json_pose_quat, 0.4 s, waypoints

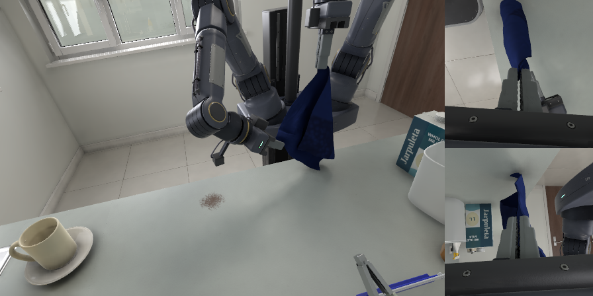R 427 -253 147, -19 78 -60, -97 -24 0, 2. L 389 -131 324, 11 -11 -99, 97 -20 13, 3. Camera 903 -454 497, -82 10 -56, 20 97 -12
{"right": {"position": [0.427, -0.253, 0.147], "rotation": [0.276, -0.703, 0.553, 0.353], "gripper": 0.002}, "left": {"position": [0.389, -0.131, 0.324], "rotation": [0.075, 0.775, 0.628, 0.008], "gripper": 0.003}}

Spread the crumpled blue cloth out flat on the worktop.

{"right": {"position": [0.374, -0.322, 0.188], "rotation": [0.190, -0.704, 0.651, 0.214], "gripper": 0.004}, "left": {"position": [0.355, -0.146, 0.296], "rotation": [0.015, 0.699, 0.715, 0.001], "gripper": 0.004}}
